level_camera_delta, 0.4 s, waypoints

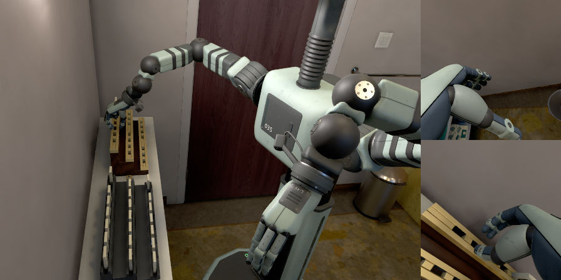R -295 683 1079, -2 100 1, -100 -2 -10, 20, tips 12 23 104, 20 56 105, 6 55 105, -8 34 55. L 141 429 357, 0 100 0, 67 0 74, 81, tips 13 10 103, 18 -89 104, 3 -89 105, -11 -90 102. Base. Camera 862, 5 55 83, 100 -10 0

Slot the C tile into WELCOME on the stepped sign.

R542517357499496499499t500500500i500500500m500500500r500500500 L500500499500500500500 B500500500
